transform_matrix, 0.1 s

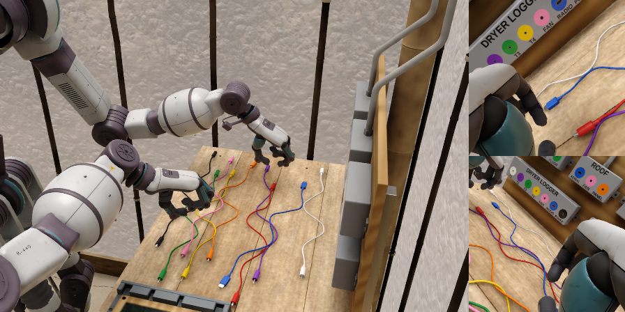R 485 -100 119, 25 5 -97, 95 20 26, 11, tips 24 36 133, 26 81 135, 8 55 93. L 710 224 62, 9 9 -99, -96 29 -6, 12, tips 25 -35 134, 26 -81 136, 8 -55 92. Base. Camera 602 -1046 872, -1 85 -52, 100 2 0
right matrix: -0.202 0.946 0.255 0.485 0.979 0.195 0.054 -0.100 0.001 0.260 -0.966 0.119; gripper: 0.011; thumb: 0.024 0.036 0.133; index: 0.026 0.081 0.135; middle: 0.008 0.055 0.093
left matrix: -0.278 -0.956 0.091 0.710 -0.954 0.286 0.086 0.224 -0.108 -0.063 -0.992 0.062; gripper: 0.012; thumb: 0.025 -0.035 0.134; index: 0.026 -0.081 0.136; middle: 0.008 -0.055 0.092
base: 0.000 0.000 0.000

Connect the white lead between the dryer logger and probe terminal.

right matrix: -0.203 0.946 0.254 0.484 0.979 0.195 0.054 -0.100 0.002 0.259 -0.966 0.118
left matrix: -0.278 -0.956 0.090 0.712 -0.955 0.286 0.086 0.198 -0.108 -0.063 -0.992 0.051; thumb: 0.025 -0.036 0.134; index: 0.026 -0.080 0.136
